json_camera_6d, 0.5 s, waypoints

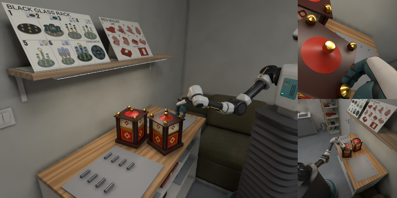R 217 118 1138, 1 94 33, -48 -28 83, 27, tips 16 26 124, 24 68 125, 7 68 125, -10 41 57, -22 41 51. Base. Camera 724, 0 -94 -33
{"arm": {"position": [0.217, 0.118, 1.138], "rotation": [-0.878, 0.165, -0.449, -0.478, -0.283, 0.831], "gripper": 0.027, "thumb": [0.016, 0.026, 0.124], "index": [0.024, 0.068, 0.125], "middle": [0.007, 0.068, 0.125], "ring": [-0.010, 0.041, 0.057], "little": [-0.022, 0.041, 0.051]}, "base": [0.000, 0.000, 0.000]}

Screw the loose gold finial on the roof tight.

{"arm": {"position": [0.217, 0.118, 1.138], "rotation": [0.053, 0.334, -0.941, -0.999, 0.020, -0.049], "gripper": 0.029, "thumb": [0.015, 0.025, 0.124], "index": [0.024, 0.068, 0.125], "middle": [0.007, 0.068, 0.125], "ring": [-0.010, 0.040, 0.065], "little": [-0.021, 0.039, 0.059]}, "base": [0.000, 0.000, 0.000]}
